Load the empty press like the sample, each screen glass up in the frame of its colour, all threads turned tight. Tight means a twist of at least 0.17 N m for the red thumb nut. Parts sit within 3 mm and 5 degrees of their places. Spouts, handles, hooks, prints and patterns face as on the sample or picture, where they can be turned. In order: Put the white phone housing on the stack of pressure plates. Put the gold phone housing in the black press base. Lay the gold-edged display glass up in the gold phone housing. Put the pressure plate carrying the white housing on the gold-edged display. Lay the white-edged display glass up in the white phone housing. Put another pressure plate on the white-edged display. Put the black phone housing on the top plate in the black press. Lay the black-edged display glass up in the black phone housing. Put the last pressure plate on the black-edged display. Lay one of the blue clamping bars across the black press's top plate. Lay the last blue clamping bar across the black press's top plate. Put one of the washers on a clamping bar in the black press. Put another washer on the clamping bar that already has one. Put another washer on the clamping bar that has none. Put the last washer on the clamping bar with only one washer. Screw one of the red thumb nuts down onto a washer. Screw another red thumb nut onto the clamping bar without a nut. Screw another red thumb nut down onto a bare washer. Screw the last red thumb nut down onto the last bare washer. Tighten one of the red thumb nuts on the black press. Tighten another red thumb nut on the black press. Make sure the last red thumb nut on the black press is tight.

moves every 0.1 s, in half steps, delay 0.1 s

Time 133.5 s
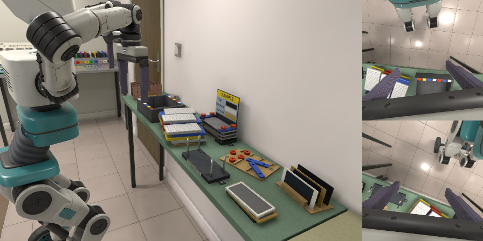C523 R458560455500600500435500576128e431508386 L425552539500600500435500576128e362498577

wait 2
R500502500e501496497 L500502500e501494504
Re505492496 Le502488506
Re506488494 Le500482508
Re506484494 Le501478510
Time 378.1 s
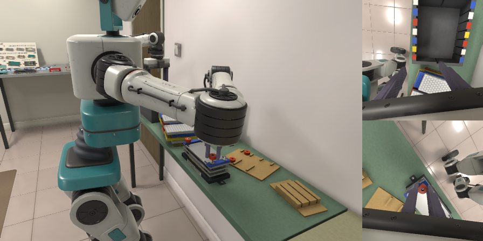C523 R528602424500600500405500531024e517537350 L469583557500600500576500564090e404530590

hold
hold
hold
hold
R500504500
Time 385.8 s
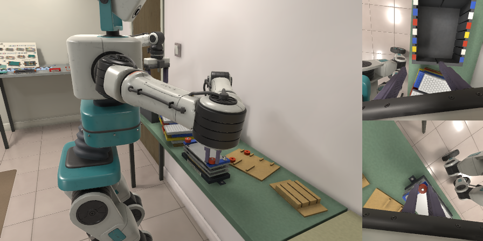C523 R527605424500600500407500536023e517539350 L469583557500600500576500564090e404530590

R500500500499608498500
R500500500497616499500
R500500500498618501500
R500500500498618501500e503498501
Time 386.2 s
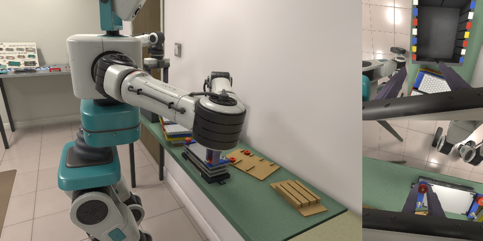C523 R528605424500600500459500591023e516540349 L469583557500600500576500564090e404530590

R500500500498618501500
R500500500498618501500
R498500501498618501500
R499500503498618501500
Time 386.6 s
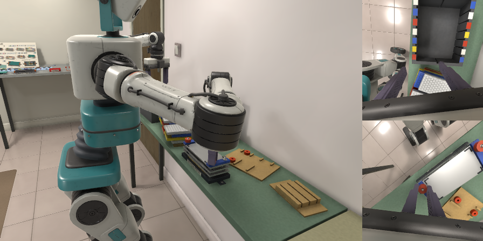C523 R528605424500600500545500589023e516540349 L469583557500600500576500564090e404530590

R501500502498618501500
R501500502498618501500e503500501
R501500502498618501500
R501500504500618500500
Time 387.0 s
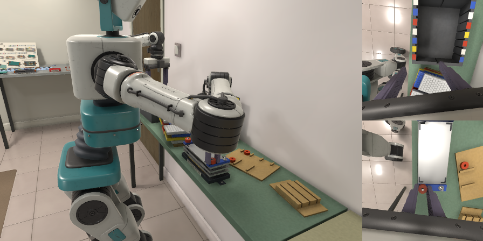C523 R527605424500600500598500522023e516540349 L469583557500600500576500564090e404530590

R501500504500618500500
R501500504500618500500
R503500503500618500500e503500501
R503500503500618500500
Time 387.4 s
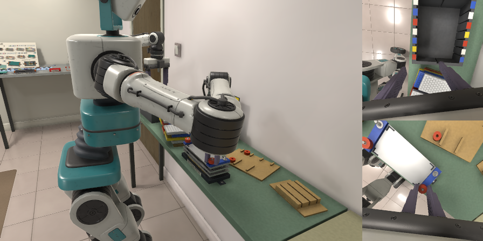C523 R527605424500600500579500439023e516542349 L469583557500600500576500564090e404530590

R503500503500618500500
R503500503500618500500
R504500501500618500500
R504500501502618499500e497500499
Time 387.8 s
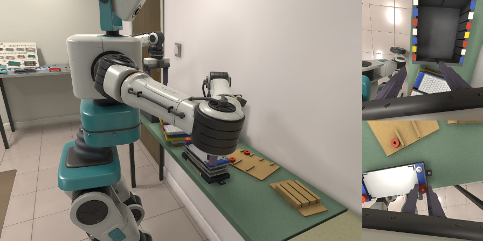C523 R527605424500600500503500400023e516542350 L469583557500600500576500565090e404530590

R504500501502618499500
R504500501500618500500
R504500501500616500510
R504500499499602498508e501494497
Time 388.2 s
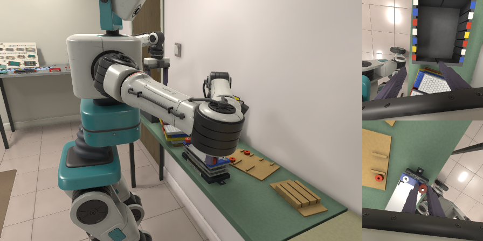C523 R527605424500600500425500434023e516543350 L469583557500600500576500564090e404529590

R504500499499580498500
R500500500500542500500
R498500501500502500500
R500500500500462500500
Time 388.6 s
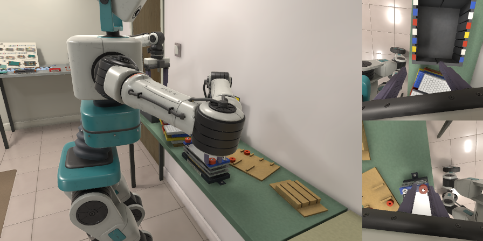C523 R528605424500600500401500486033e516542350 L469583557500600500576500564090e404530590

R500500500500432500500
R500500500501408502500
R500500500501392502500
R500500500500386500500
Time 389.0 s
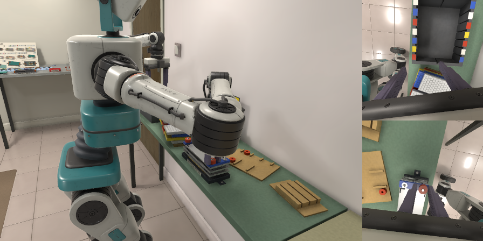C523 R528605424500600500417500444031e516542350 L469583557500600500576500564090e404530590

R500500500500384500500
R498500501500384500500
R500500500502384499500e497494499
R500500500502384499500
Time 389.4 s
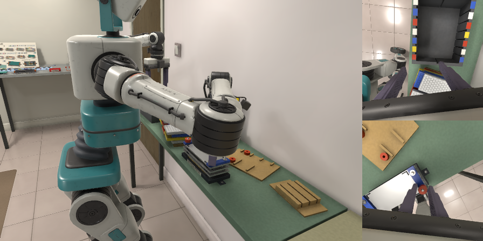C523 R528605424500600500489500401031e516542350 L469583557500600500576500564090e404530590

R500500500500384500500
R500500500500384500500
R500500500500384500500e502490499
R500500500500384500500
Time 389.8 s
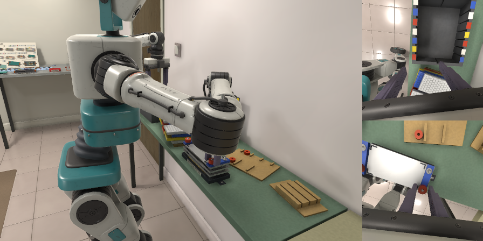C523 R528605424500600500569500427031e516542350 L469583557500600500576500564090e404530590

R500500500500384500500
R500500500500384500500
R500500500500384500500
R500500500500384500500
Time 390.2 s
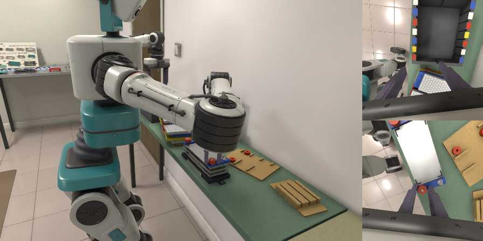C523 R528605424500600500600500506031e516541350 L469583557500600500576500565090e404530590

R500500500500384500500
R500500500500384500500e500492500
R502500499500384500500
R502500499500384500500
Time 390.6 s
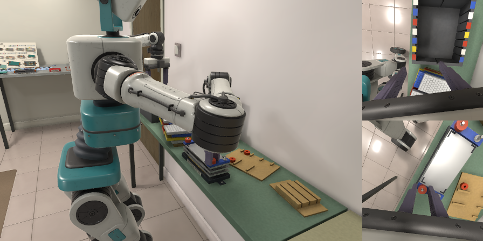C523 R527605424500600500560500580031e516540349 L469583557500600500576500564090e404530590

R499500498498384501500
R500500500498384501500
R500500500500384500500
R500500500500384500500e499494498
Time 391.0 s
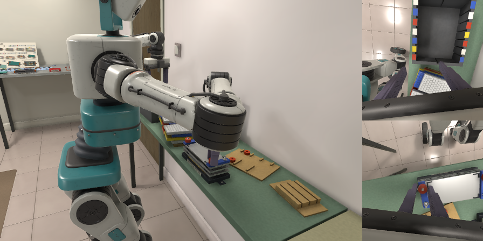C523 R528605424500600500477500597031e517540350 L469583557500600500576500564090e404530590

R500500500500386500500
R500500500500400500500
R500500500500420500489
R500500500500450500500
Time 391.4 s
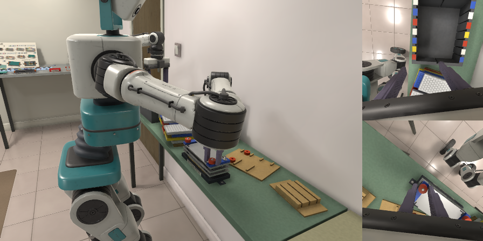C523 R528605424500600500413500549031e516539349 L469583557500600500576500564090e403529590

R500500500500478500500
hold
hold
hold
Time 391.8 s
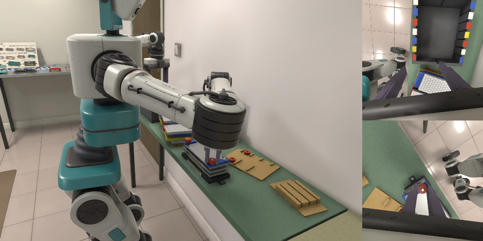C523 R527605424500600500404500528023e516539349 L469583557500600500576500564090e403529590

R502500499500500500494
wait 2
R502500499500532500500
R502500499500568500500
R502500499500594500500e501498502
R502500499498610501500
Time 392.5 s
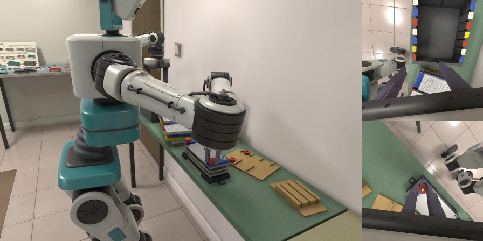C523 R527605424500600500413500550023e516539349 L469583557500600500576500564090e403529590

R500500500498618501500
R500500500500620500500
R500500500500618500500
R500500500500618500500e501500502
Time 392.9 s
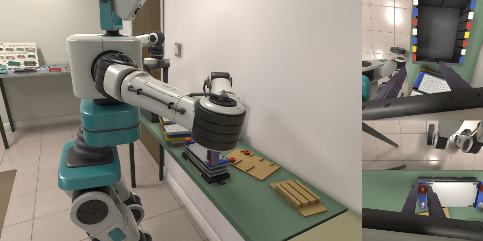C523 R528605424500600500480500598023e516540349 L469583557500600500576500564090e404529590

R501500502498618501500
R501500502498618501500
R501500502498618501500
R501500502498618501500e502500499
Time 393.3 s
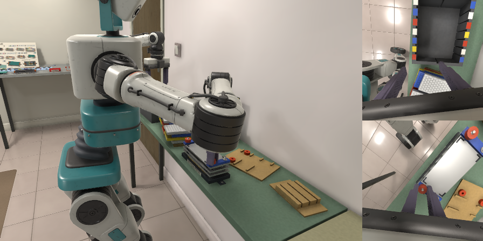C523 R528605424500600500563500577023e516540349 L469583557500600500576500564090e404530590

R501500502498618501500
R501500502498618501500
R501500502498618501500
R501500502500618500500e501502504
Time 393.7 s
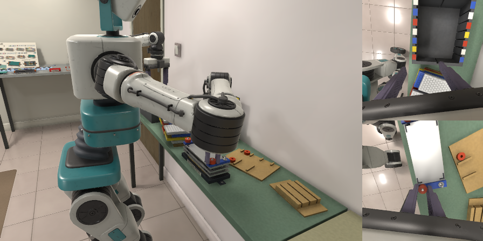C523 R527606424500600500600500500023e516541349 L469583557500600500576500564090e404530590

R503500501500618500500
R503500501500618500500
R503500501500618500500e503498503
R503500501500618500500
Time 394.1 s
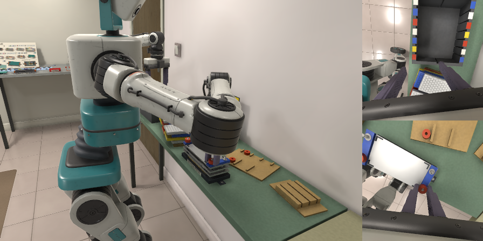C523 R527606424500600500564500423023e516542349 L469583557500600500576500564090e404530590

R503500501500618500500
R503500501500618500500
R503500501500618500500
R503500501500618500500
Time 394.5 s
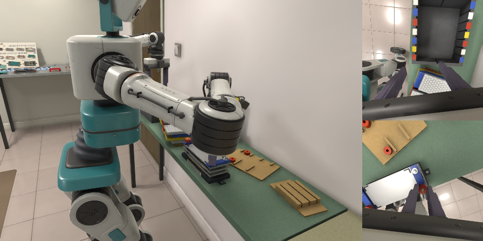C523 R527606424500600500481500402023e516542349 L469583557500600500576500565090e404530590

R503500501500618500500
R502500499500616500510e501496502
R502500499500602500507
R502500499500580500500
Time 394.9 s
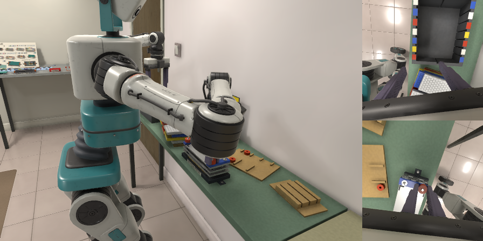C523 R527606424500600500412500452023e516543350 L469583557500600500576500564090e404530590

R502500499500542500500
R500500500500502500500
R500500500500464500500
R500500500500436500500
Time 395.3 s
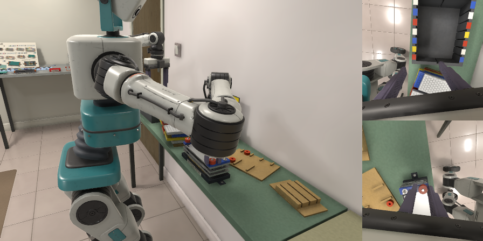C523 R528606424500600500401500484030e516543349 L469583557500600500576500564090e404530590

R500500500500414500500
R500500500500398500500
R500500500500392500500
R498500501500390500500
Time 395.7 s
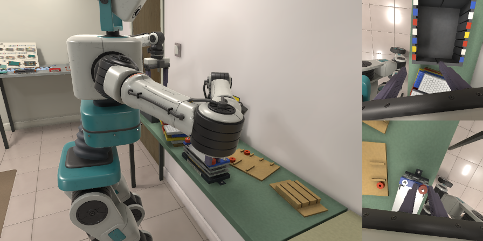C523 R528606424500600500428500431030e516543349 L469583557500600500576500564090e404530590

R498500501500390500500e502490499
R500500500500390500500
R500500500500390500500
R500500500500390500500
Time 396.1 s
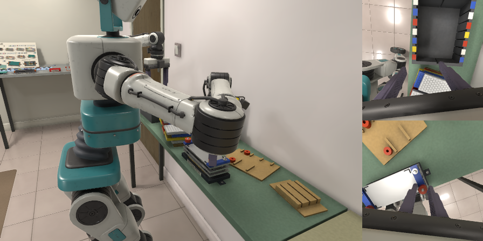C523 R528606424500600500502500400030e516542350 L469583557500600500576500564090e404530590

R500500500500390500500
R500500500500392500500
R500500500500406500500
R500500500500424500489
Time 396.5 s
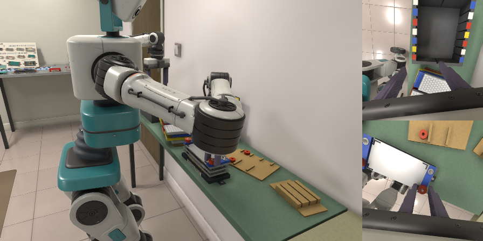C523 R528606424500600500575500433030e516542350 L469583557500600500576500564090e404530590

R500500500500454500500
R500500500500478500500e499494498
hold
hold
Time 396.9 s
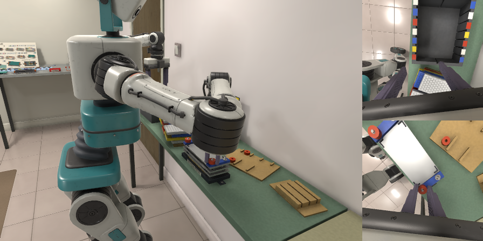C523 R527606424500600500594500467024e516541350 L469583557500600500576500564090e404530590

R502500499500500500494
hold
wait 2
R502500499500532500500
R502500499500566500500
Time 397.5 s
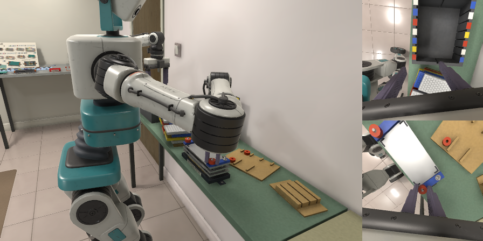C523 R527606424500600500595500467024e516541350 L469583557500600500576500564090e404530590

R500500500500592500500
R500500500500606500500
R500500500500612500500e499500498
R500500500500614500500
